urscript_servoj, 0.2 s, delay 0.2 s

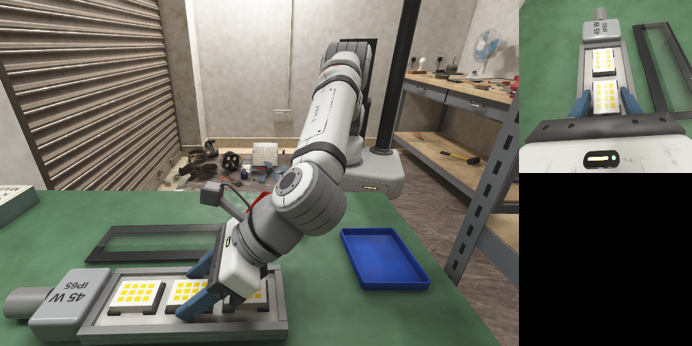R joints 1 56 59 -52 58 -86, 821 -157 38, 26 -67 -70, -93 -36 1, 55. Torso joints 390. Base. Camera 1037 32 362, -84 -31 -44, -34 94 -1
servoj([0.0109, 0.9725, 1.0295, -0.9075, 1.0128, -1.4980])
rq_move(128)
set_torso([0.390])
set_base([0.000, 0.000, 0.0000])

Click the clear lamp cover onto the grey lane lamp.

servoj([0.0132, 0.9401, 1.0245, -0.8900, 1.0345, -1.5338])
rq_move(79)
